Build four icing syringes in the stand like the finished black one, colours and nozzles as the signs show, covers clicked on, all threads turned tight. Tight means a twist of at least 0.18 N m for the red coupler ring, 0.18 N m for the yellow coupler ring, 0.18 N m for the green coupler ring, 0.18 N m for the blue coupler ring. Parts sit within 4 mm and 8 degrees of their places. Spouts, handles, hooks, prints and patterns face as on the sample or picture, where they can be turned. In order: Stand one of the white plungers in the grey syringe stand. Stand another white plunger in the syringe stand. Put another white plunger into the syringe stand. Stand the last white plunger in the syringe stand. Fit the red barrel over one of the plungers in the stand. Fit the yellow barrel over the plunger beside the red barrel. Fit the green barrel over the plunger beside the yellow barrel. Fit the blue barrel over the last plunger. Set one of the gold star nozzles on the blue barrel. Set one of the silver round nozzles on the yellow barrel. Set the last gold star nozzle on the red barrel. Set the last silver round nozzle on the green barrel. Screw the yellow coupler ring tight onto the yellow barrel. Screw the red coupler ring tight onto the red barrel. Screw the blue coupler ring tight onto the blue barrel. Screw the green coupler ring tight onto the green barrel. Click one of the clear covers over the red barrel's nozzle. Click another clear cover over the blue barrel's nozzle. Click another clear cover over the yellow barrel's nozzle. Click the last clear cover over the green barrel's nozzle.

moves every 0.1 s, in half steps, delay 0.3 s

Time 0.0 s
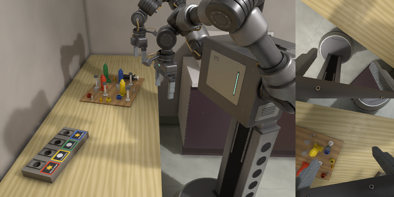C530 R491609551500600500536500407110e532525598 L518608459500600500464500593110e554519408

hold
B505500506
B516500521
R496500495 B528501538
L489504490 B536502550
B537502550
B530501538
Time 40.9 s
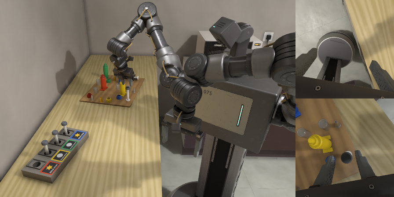C530 R472656570517591537591500459043e502553567 L530634404500600500419500558110e588545380

R501518498
R501506498
hold
hold
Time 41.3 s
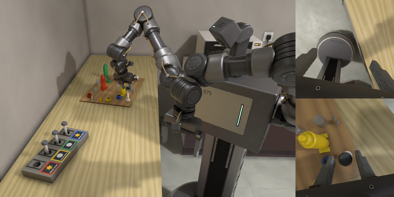C530 R472663570517591537591500460043e498558569 L530634404500600500419500558110e588545380

R500500500500500500460
R502500501500500500460
R502500501500500500460
R500498500500500500465
hold
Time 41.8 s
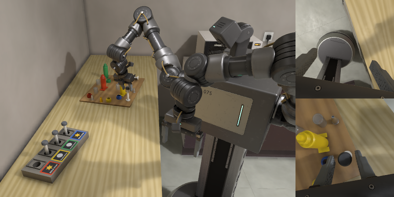C530 R472663570517591537591500460042e498558569 L530634404500600500419500558110e588545380

R500500500
hold
hold
hold
R493484487502492501500
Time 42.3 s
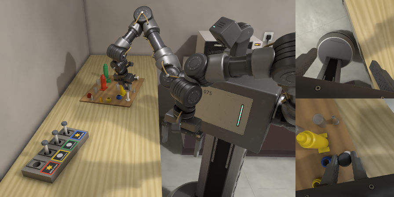C530 R472663570517591537591500460025e498558569 L530634404500600500419500558110e588545380

R482470470502484501500
R468466445503474499500
R456470423501464498500e455466443
R446474412501458498500e448464431
R443474405502454501500e449472433
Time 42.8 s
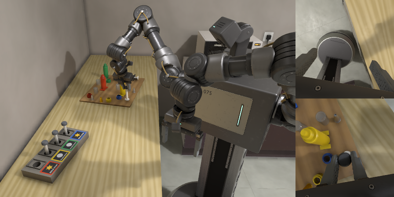C530 R471660567514591539594500465025e497556567 L530634404500600500419500558110e587545380

R443474405502454501500
R443472405502454501500
R445474406500454500500
R443474405500454500500
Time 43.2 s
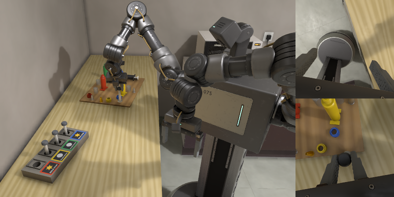C530 R460654550503590543600500492025e487550554 L530634404500600500419500558110e588545380

R443474405502454501500
R440472402501454503500
R440472402501454503500e476490442
R441472405501454503500
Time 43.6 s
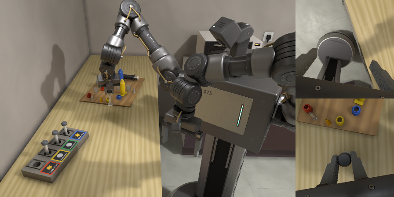C530 R449649530489590543597500525025e478547542 L530634404500600500419500558110e587545380

R443472405501454503500
R442472403501454503500
R443472401501454503500e484498452
R443472401501454503500e485502459
